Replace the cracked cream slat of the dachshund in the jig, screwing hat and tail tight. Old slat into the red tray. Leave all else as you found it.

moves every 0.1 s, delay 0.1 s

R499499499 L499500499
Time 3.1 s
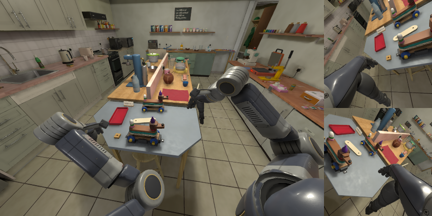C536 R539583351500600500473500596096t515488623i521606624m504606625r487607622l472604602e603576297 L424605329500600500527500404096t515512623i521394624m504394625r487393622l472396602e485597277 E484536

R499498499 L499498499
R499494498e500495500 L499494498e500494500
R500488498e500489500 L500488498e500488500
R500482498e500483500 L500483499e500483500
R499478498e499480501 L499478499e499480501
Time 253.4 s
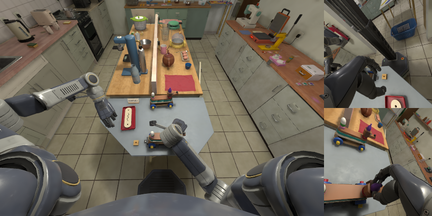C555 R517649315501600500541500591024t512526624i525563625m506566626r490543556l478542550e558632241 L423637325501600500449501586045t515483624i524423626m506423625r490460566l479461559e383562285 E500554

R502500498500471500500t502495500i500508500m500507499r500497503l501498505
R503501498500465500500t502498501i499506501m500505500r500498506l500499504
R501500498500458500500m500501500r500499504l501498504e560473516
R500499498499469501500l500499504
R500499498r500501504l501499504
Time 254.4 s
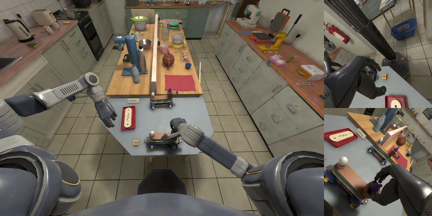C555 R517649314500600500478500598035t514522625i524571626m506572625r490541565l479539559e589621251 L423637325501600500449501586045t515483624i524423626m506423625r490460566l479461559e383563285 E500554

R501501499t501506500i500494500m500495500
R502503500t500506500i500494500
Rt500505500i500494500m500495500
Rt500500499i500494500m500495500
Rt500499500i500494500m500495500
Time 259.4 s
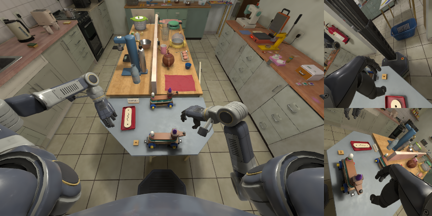C555 R538624315500600500429500571046t514516624i523577625m506577625r490540566l479539559e582625248 L423637325501600500449501586045t515483624i524423626m506423625r490460566l479461559e383562285 E500554

R543489499500485500500
R538493499500487501500
R526499499500491501500
R514504499500495500500e506496496
R505504498
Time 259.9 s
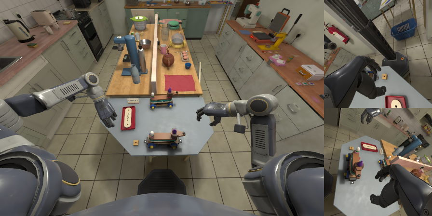C555 R555622315499600500416499555046t514516624i523577625m506577625r490540566l479539559e590620246 L423637325500600500449500586045t515483624i524423626m506423625r490460566l479461559e383562285 E500554

hold
R500500499
hold
hold
hold
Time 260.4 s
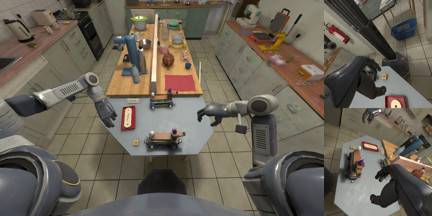C555 R555622315500600500416500555046t514516624i523577625m506577625r490540566l479539559e591620246 L423637325501600500449501586045t515483624i524423626m506423625r490460566l479461559e383563285 E500554

hold
hold
hold
hold
hold
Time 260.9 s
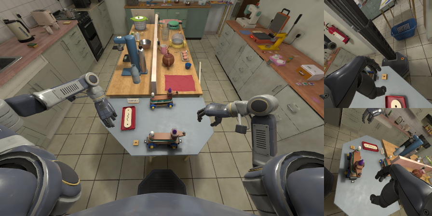C555 R555622315500600500416500555046t514516624i523577625m506577625r490540566l479539559e591620246 L423637325501600500449501586045t515483624i524423626m506423625r490460566l479461559e383563285 E500554

done
